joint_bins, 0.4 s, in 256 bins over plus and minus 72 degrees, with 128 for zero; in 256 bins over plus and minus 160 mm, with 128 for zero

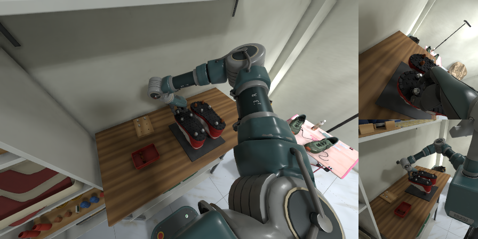R joints 104 42 -122 95 -102 98 -32, 537 -277 194, 0 0 -100, -10 -100 0, 14, tips 15 26 125, 15 67 125, 7 43 74, -10 41 66, -21 40 59. Torso joints 721. Base. Head -30 49. Camera 122 -42 679, 57 -33 -76, -50 -87 0

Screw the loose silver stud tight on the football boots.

133 142 124 148 101 108 91 36 128 128 128 128 128 128 128 128 128 128 128 128 128 128 128 126 128 128 128 128 128
